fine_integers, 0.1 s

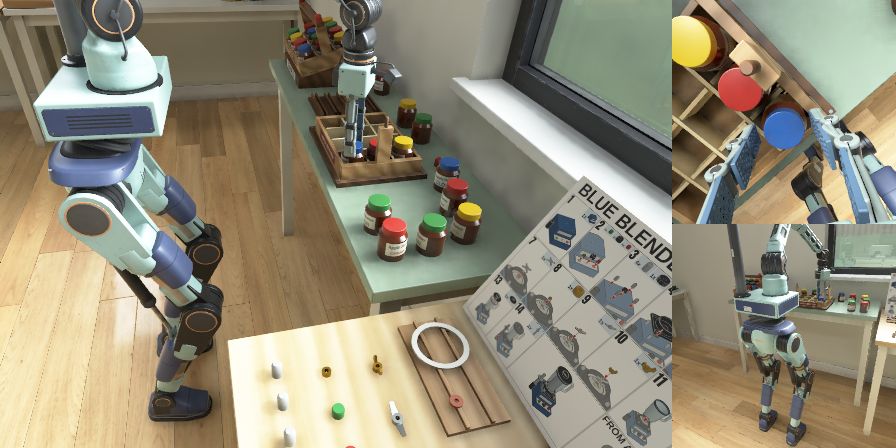R 511 -80 889, 1 -1 -100, -44 -90 0, 60. Base. Camera 263 -1040 1395, 18 78 -60, 98 -19 4
51066,-8022,88904,30547,-7057,233,5991,0,0,0

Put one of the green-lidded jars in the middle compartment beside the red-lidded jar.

51073,-8338,90904,30551,-7051,242,5987,-5,-9,0
